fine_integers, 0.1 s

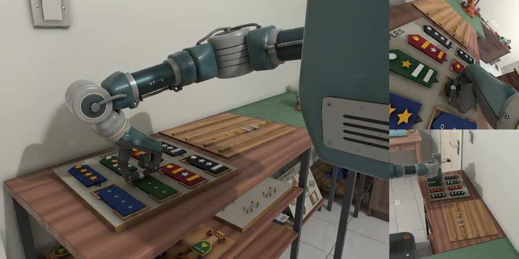R 480 82 870, 0 0 -100, -8 -100 0, 4, tips 17 33 107, 18 58 108, 7 45 62, -10 43 56, -22 42 50. Base. Camera -37 399 1175, 70 -65 -30, -68 -73 -1
47998,8196,87037,-31378,1272,34,353,1743,3293,10672,1836,5788,10755,672,4503,6248,-1009,4315,5594,-2193,4187,5045,0,0,0

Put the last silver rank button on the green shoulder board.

48003,8192,86997,-31382,1269,28,355,1743,3193,10672,1836,5888,10755,674,4508,6244,-1043,4267,5584,-2156,4188,5036,4,11,2
